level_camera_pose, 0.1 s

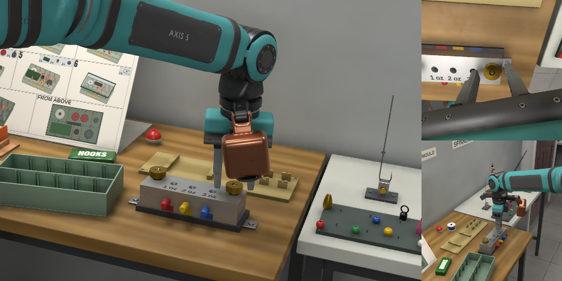R 70 505 1039, 0 100 0, 100 0 -3, 45. Camera 581, 2 39 92, 100 -6 0
R518626510500600500600500497045

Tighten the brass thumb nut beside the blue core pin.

R516615508506600506600494497045
